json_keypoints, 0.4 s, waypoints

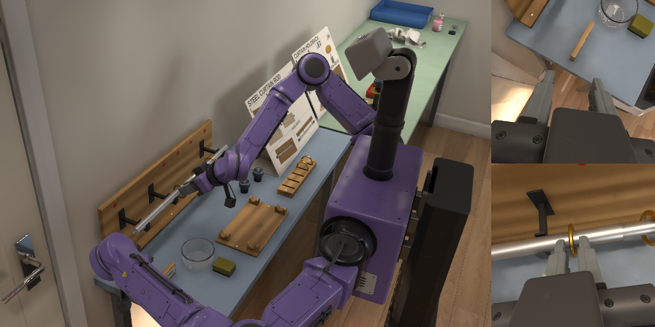R 573 -30 162, 76 -7 -65, -8 -100 0, 16. L 513 318 174, 16 -59 -79, -96 -27 0, 45. Base. Camera -23 1049 1073, 30 -78 -55, -92 -38 4
{"right": {"points": [481.6, -22.5, 239.5, 574.5, -12.4, 162.0, 571.4, -48.5, 162.1]}, "left": {"points": [492.9, 388.4, 269.5, 481.4, 309.2, 174.4, 543.9, 326.7, 174.4]}, "base": [0.0, 0.0, 0.000]}

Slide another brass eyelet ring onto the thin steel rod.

{"right": {"points": [482.6, -20.9, 239.3, 574.6, -18.8, 161.7, 572.9, -39.0, 161.8]}, "left": {"points": [492.5, 388.6, 269.6, 481.0, 309.4, 174.5, 543.5, 326.8, 174.5]}}
